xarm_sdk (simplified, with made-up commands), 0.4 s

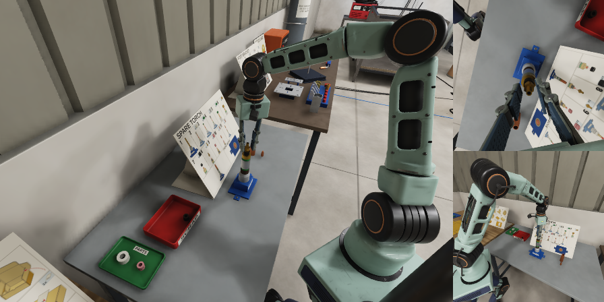R 490 83 218, 0 0 -100, 28 96 0, 29. Base. Camera -54 491 721, 68 -40 -62, -49 -87 3
arm.set_servo_cartesian([489.5, 83.1, 218.4, 179.8, 0.1, 163.9])
arm.set_gripper_position(179)
base.move(0.0, 0.0, 0.0)

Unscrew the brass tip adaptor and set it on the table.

arm.set_servo_cartesian([490.4, 82.9, 218.3, 179.7, 0.1, 144.1])
arm.set_gripper_position(63)
base.move(0.1, 0.1, 0.0)
